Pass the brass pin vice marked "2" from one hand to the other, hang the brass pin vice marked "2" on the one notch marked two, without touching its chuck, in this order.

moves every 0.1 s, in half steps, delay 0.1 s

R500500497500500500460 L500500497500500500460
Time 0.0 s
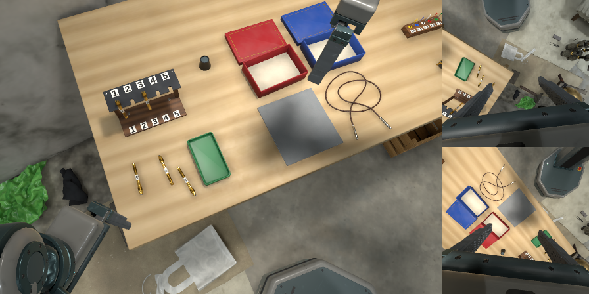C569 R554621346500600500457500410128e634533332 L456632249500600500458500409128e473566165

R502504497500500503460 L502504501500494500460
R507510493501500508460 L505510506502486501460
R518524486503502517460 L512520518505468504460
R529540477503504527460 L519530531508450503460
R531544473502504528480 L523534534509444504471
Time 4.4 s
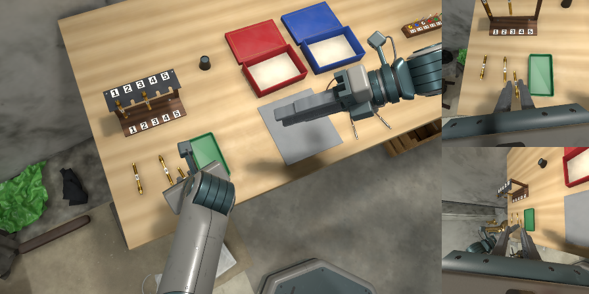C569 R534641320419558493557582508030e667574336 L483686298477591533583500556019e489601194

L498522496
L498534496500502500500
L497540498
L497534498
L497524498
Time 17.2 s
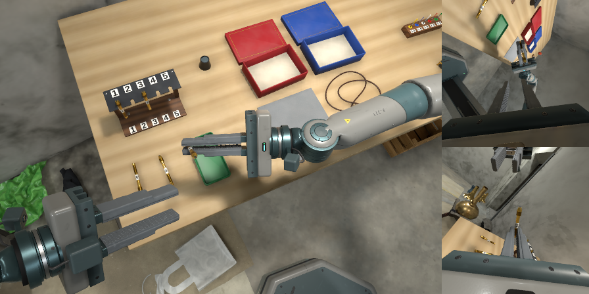C569 R484647306401511500493442581007e629631333 L485623272578547542498434575034e476601171

R455546532469548492500 L497498493
R455546532469548495500
R455544532470548498500
R455544532470550501500
R458544531472550502500
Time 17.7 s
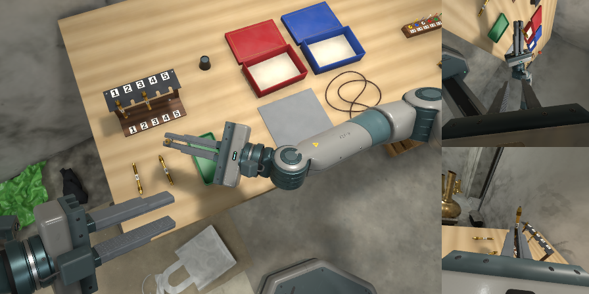C569 R473657314407521530522464591007e613646324 L484622270578546542498434575034e475601169

R458544531475552504500
R461544531475552507500
R459542530477552508500
R462542529477552511500
R462540529480550510500
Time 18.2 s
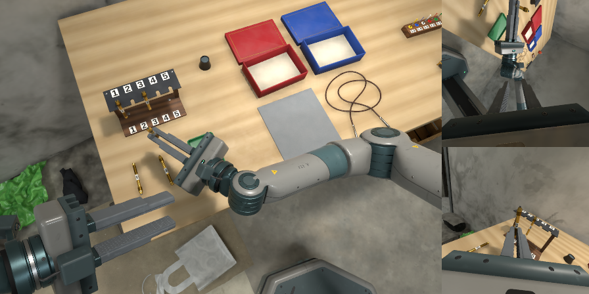C569 R462668322426528561560486579007e590662302 L484622270578546542498434575034e475601170

R465536529483546513500
R469528529487538511500
R473522530491528509500
R478512534496516505500
R481504533498508503500
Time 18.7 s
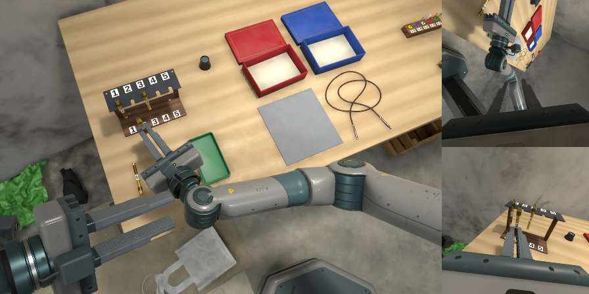C569 R456675328444531577580498559007e576663290 L484622270578546542498434575034e475601170

R486502529
R489500522
R492498514
R494500508
hold
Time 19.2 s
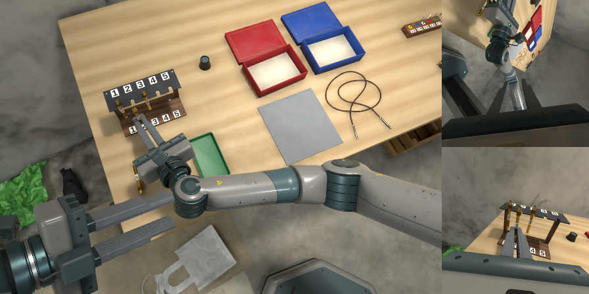C569 R452676335446531578583500556007e572661290 L484622270578546542498434575034e475601170

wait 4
R501498498 L502500497
hold
R503500500
hold
hold
R500498497
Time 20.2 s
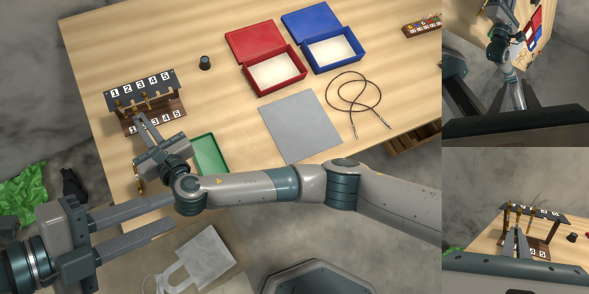C569 R452676335446531578582500557007e572661290 L484622270578546542498434575034e475601169

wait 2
R499498502
R498498506
R496498509
R496498509
R496498509
R496498509
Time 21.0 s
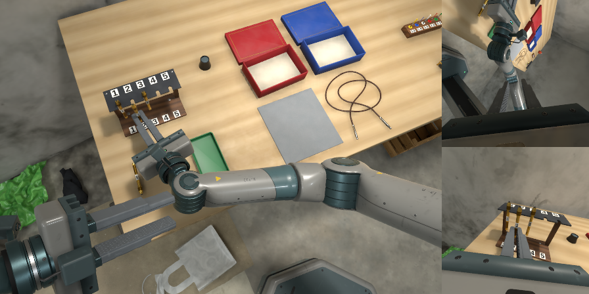C569 R452676337446531578582500557007e572660290 L484622270578546542498434575034e475601169

R496498509
R496498509
R496500509
R496500509
R496500509
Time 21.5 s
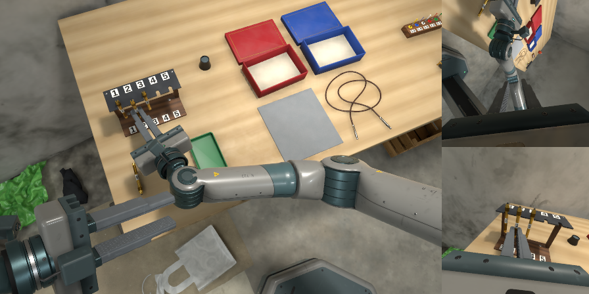C569 R450676340446531579583500556007e571659291 L484622270578546542498434575034e475601169

R496500509
R497500508
R498502506
R498502503
R499502502
